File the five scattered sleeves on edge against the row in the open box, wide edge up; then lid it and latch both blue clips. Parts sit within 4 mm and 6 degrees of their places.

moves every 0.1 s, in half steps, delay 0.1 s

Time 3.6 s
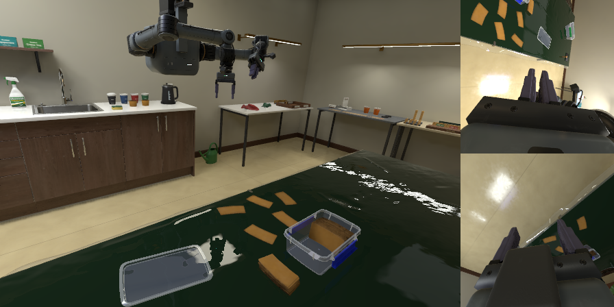C520 R493542583500600500600500505076e423463567 L528511581479563426439432459012e545480706

B508498503
B516496505
B525494508
B534493511
B542492513
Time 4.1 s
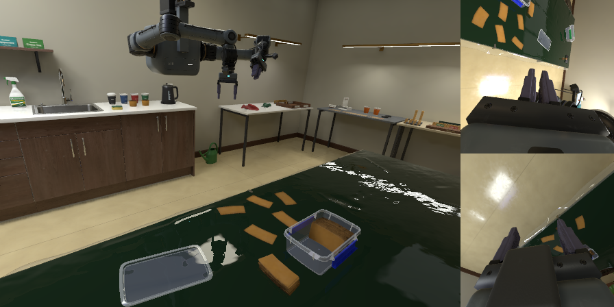C520 R497542579500600500600500507076e427463561 L532512577480563425440432459012e547480702

B548490515
B554488517
R499500499 B558488519
B562487520
B566487521
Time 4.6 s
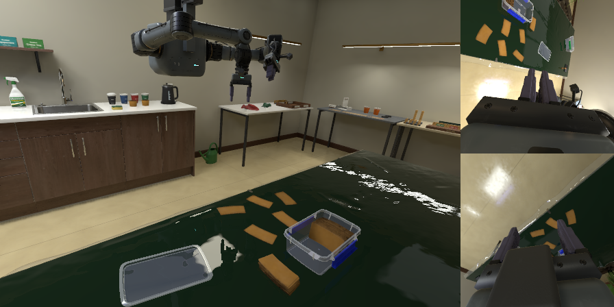C520 R515542560500600500599500513076e447463538 L551512560485563424442432455012e558480686

B568486522
B568486522
B567487522
B565487521
B562487520
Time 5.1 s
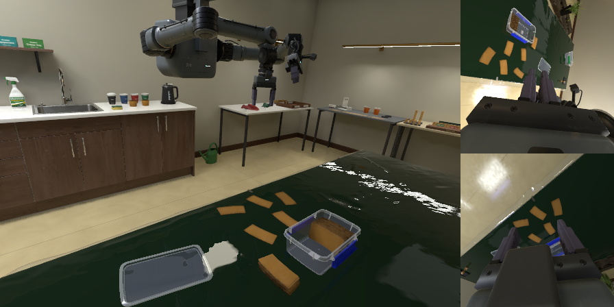C520 R542542536500600500598500521076e476463509 L577511539491563423446432450012e574480666

B559488519
B554489518
B548490516
B541491513
B534493511
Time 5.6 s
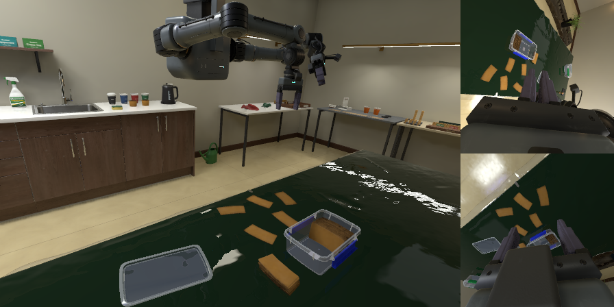C520 R564542519500600500596500527076e502463486 L599511525496563423450432447012e589480650

B526495508
B517496506
B508498503
hold
hold
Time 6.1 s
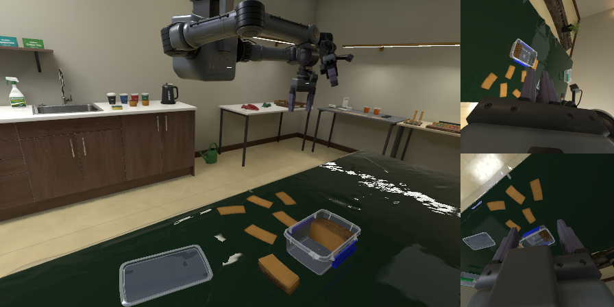C520 R576542511500600500595500531076e513463477 L611511518499563422451432445012e595480643

hold
hold
hold
hold
R500504500 L500504500
R500512500e500512500 L500512500e500512500
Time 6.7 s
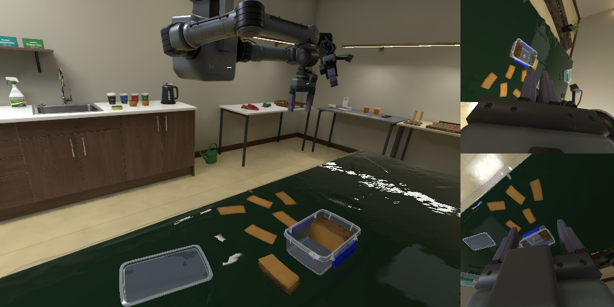C520 R576542511500600500595500531076e513463477 L611511518499563423451432445012e595480643

R500520500e500520500 L500520500e500520500
R500526500e500526500 L500526500e500528500
R500530500e500530500 L500530500e500532500
R500538500e500538500 L500540500e500536500
R499544501e500542500 L500544500e500540500
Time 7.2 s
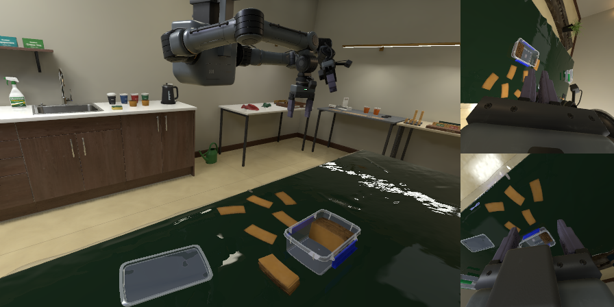C520 R576549511500600500595500531076e513469477 L611519518499563423451432445012e595486643

R500550500e500546500 L500548500e499546501
R500548500e500546500 L500548500e500546500
R500546500e500546500 L500548500e500546500
R500542500e500544500 L500542500e500544500
R500544500e500544500 L500544500e500544500
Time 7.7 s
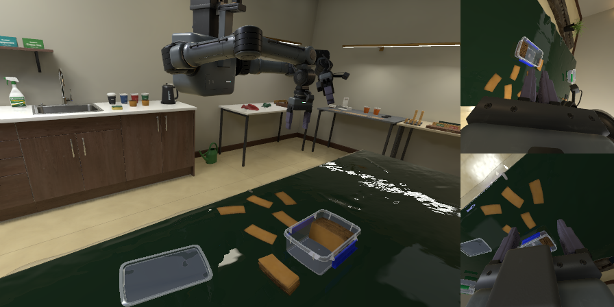C520 R576563511500600500595500531076e513481477 L611532518499563423451432445012e595498644

R500542500e500544500 L500542500e500544500
R500542500e500544500 L500544500e500544500
R500542500e500544500 L500544500e500544500
R500544500e500544500 L500544500e500544500
R500546500e500544500 L500544500e500544500
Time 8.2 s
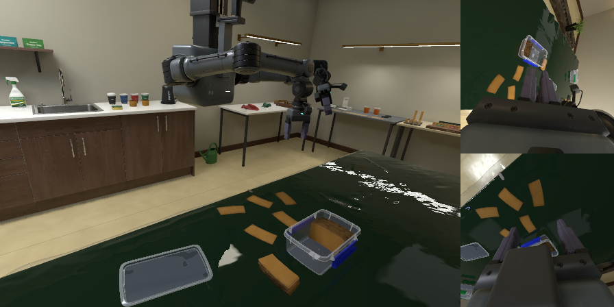C520 R576575511500600500595500531076e513493477 L611544518499563423451432445012e595510644

R500546500e500544500 L500544500e500544500
R500542500e500542500 L500542500e500544500
R500542500e500542500 L500544500e500542500
R500540500e500542500 L500542500e500540500
R500544500e500544500 L500542500e500542500
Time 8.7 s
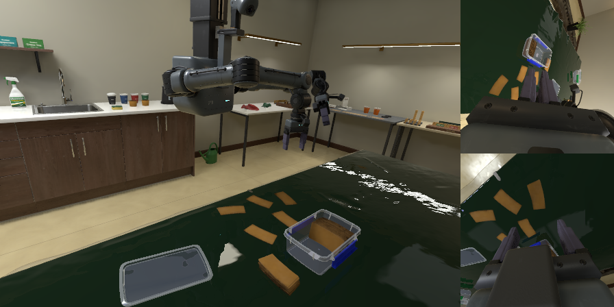C520 R576587511500600500595500531076e513505477 L611556518499563423451432445012e595522644

R500542500e500542500 L500540500e500544500
R500542500e500542500 L500542500e500544500
R500542500e500542500 L500544500e500542500
R500540500e500542500 L500542500e500542500
R500540500e500542500 L500540500e500542500
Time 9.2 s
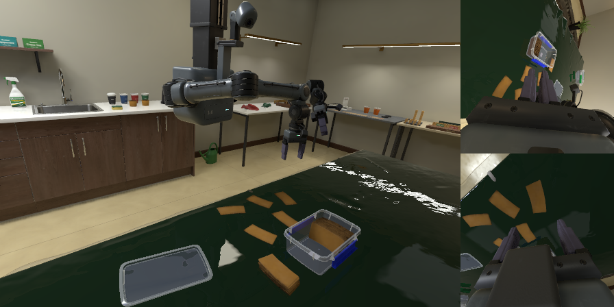C520 R576598511500600500595500531076e513517477 L611568518499563423451432445012e595534644

R500542500e500542500 L500542500e500542500
R500542500e500542500 L500542500e500542500
R500542500e500542500 L500540500e500542500
R500542500e500542500 L500540500e500542500
R500542500e500542500 L500542500e500542500
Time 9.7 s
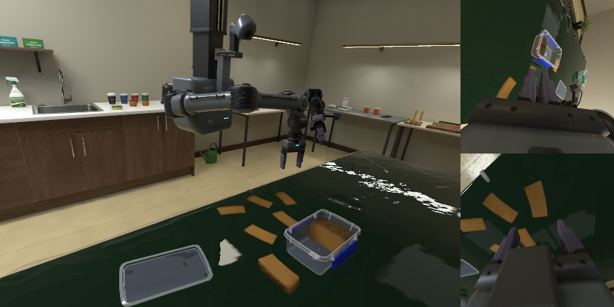C520 R576610511500600500595500531076e513529477 L611579518499563423451432445012e595546644

R500542500e500542500 L500542500e500542500
R500542500e500542500 L500542500e500542500
R500542500e500542500 L500542500e500542500
R500542500e500542500 L500542500e500542500
R500540500e500540500 L500540500e500540500
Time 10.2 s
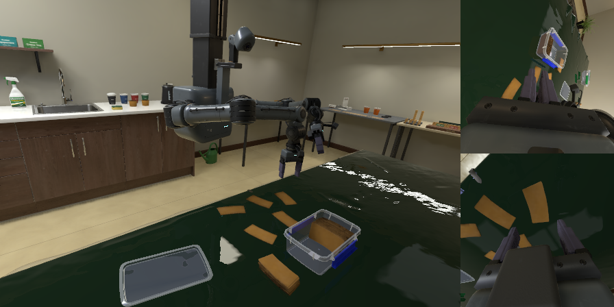C520 R576622511500600500595500531076e513540477 L611591518499563423451432445012e595558644

R500534500e500536500 L500534500e500536500
R500526500e499530501 L500526500e500532500
R500518500e499522501 L500518500e500524497
R500512500 L500512500
hold
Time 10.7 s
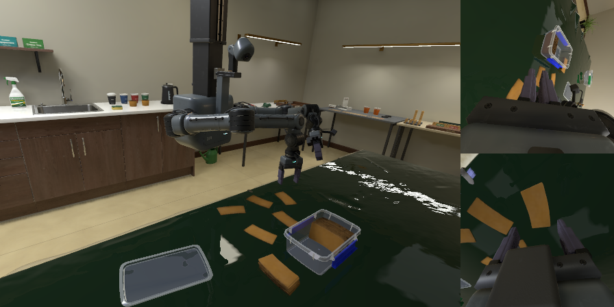C520 R576629511500600500595500531076e513549477 L611598518499563423451432445012e595567643

hold
hold
hold
R501512496e500500500
R504528493e500496503
R508550489e503500506
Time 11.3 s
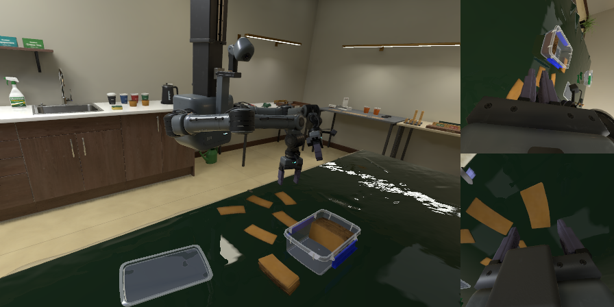C520 R576630511500600500595500531076e513550477 L611598518499563423451432445012e595567643

R508566486e507506510
R508570486e509510511
R507566490
R504552493
R501536499
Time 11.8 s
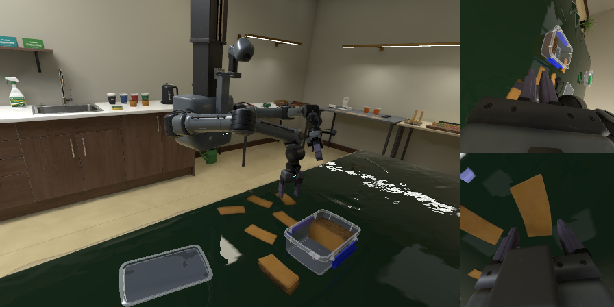C520 R578647508500600500595500531076e515552480 L611598518499563423451432445012e595567643

R500520500
R500510500
hold
hold
R500502500500500500482
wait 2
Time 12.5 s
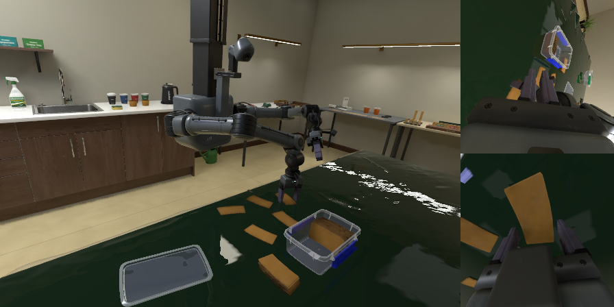C520 R578652507500600500595500531076e515555480 L611599518499563423451432445012e595567643

hold
hold
hold
hold
hold
R499498499 L496500496
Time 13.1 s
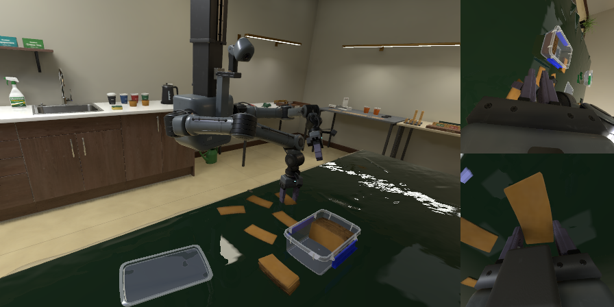C520 R578652507500600500595500531060e515555480 L611598518499563423451432445012e595567643

R499490499 L490502490
R501472496501498499500 L480504481
R506452491504496496500 L471506469
R510440476513490487500 L464506460
R518434456524480476500 L460506455
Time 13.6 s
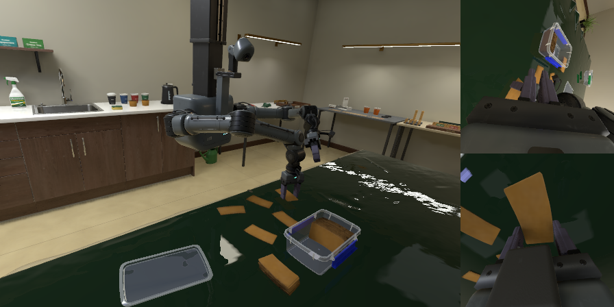C520 R579644506503600503594497533060e514552478 L606599513499563423451432445012e596568640

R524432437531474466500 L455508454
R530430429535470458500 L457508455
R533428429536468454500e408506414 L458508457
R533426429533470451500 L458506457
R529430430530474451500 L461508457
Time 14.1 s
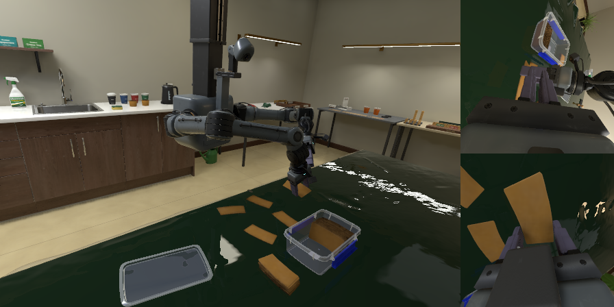C520 R587625489532588536574453549060e493549454 L595601500499563423451432445012e598569629

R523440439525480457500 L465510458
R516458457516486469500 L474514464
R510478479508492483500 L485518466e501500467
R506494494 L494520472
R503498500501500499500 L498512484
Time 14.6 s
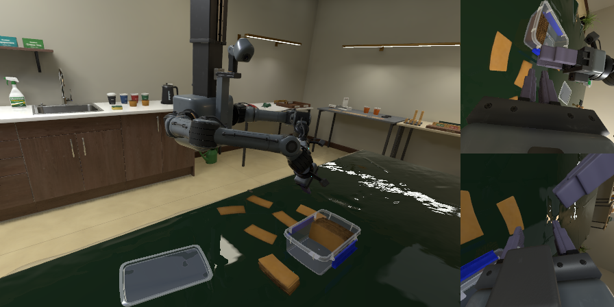C520 R591613477548569555549427548058e480555445 L587605490499563423451432445012e599570617

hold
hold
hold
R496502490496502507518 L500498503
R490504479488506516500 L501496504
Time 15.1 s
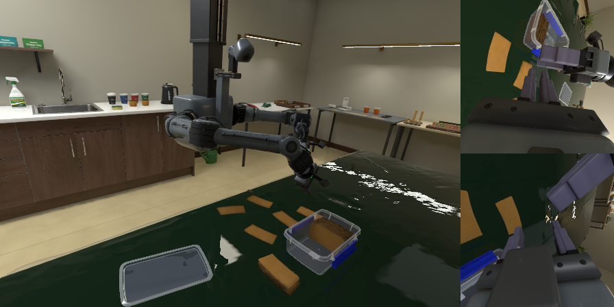C520 R591613477548569554550428548058e480555445 L587606489499563423451432445012e599571616

R480506464478510529500 L502490510
R471508450471514541500 L500488514
R465506441464516546500 L502486516
R462506436460518547500 L502486516
R462504436458520546500 L500488517
